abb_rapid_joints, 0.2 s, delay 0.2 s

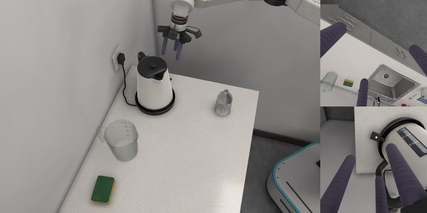R joints 115 72 68 65 69 98 133, 643 -667 172, 22 3 -97, -14 99 0, 60. L joints 155 14 43 76 11 -115 74, 572 92 458, 0 0 -100, 0 100 0, 116. Torso joints 781. Camera 1071 145 1063, -23 -53 -81, -89 46 -5
T_ROB_R: MoveAbsJ [114.9,72.3,67.9,65.3,69.3,98.3,133.5], vmax, fine, tool0;
T_ROB_R: g_MoveTo 60.1;
T_ROB_L: MoveAbsJ [155.2,14.3,43.4,76.2,11.0,-114.6,74.0], vmax, fine, tool0;
T_ROB_L: g_MoveTo 116.0;
Set_torso [781.0];

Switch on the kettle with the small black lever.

T_ROB_R: MoveAbsJ [115.5,71.3,67.3,64.0,68.6,100.4,132.2], vmax, fine, tool0;
T_ROB_L: MoveAbsJ [155.3,14.3,43.4,76.3,11.0,-114.5,74.1], vmax, fine, tool0;
